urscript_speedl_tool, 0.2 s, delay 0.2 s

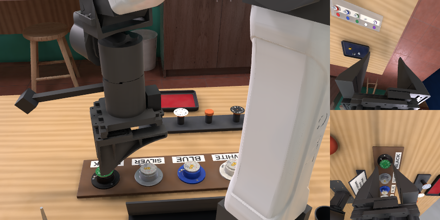R -99 348 393, 0 100 0, -29 0 96, 38. L -532 281 446, 0 100 3, -98 0 -19, 75. Camera 1194, 0 54 84, 100 1 0

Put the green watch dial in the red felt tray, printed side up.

speedl(in_tool([0.002, 0.001, 0.018, 0.00, 0.00, 0.00]), a=5) # right
rq_move(136) # right
speedl(in_tool([0.000, 0.000, 0.000, 0.00, 0.00, 0.00]), a=5) # left
rq_move(0) # left
